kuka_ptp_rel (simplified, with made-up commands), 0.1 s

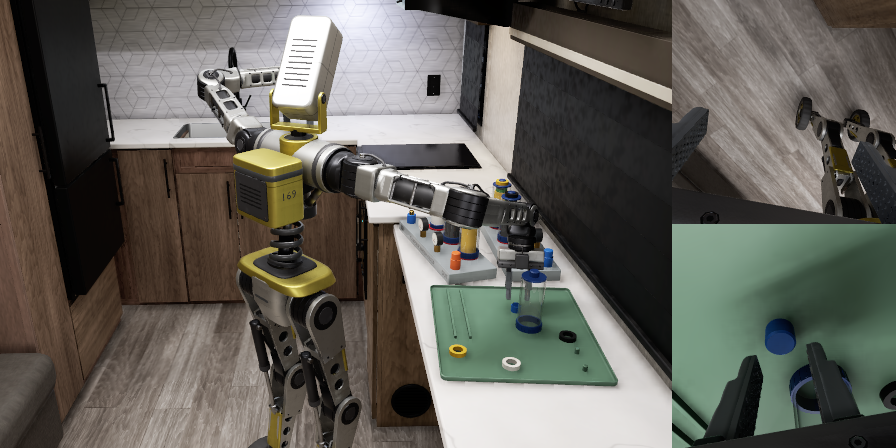R joints 82 88 -101 96 -99 83 -28, 313 -530 52, -19 -15 -97, 62 -79 0, 35. L joints -7 116 17 107 117 -91 22, 359 395 295, 0 0 -100, 0 -100 0, 110. Torso joints 480. Base. Camera -1020 -1314 862, 62 69 -38, 74 -67 -1

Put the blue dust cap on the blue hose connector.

R: PTP_REL {A1 -0.97, A2 -0.56, A3 -0.46, A4 -0.60, A5 -0.08, A6 -1.42, A7 0.19}
